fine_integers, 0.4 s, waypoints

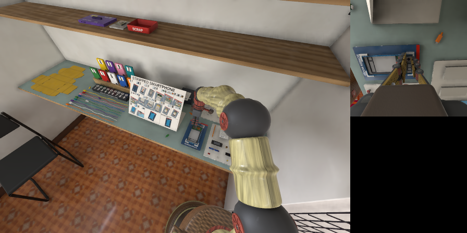R 577 386 844, 0 1 -100, 99 15 0, 13. Camera 42 235 1613, 52 31 -79, 52 -86 0
57743,38618,84402,-20446,-23796,-107,1338

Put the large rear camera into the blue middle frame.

57710,38633,83997,-20449,-23797,-98,1000
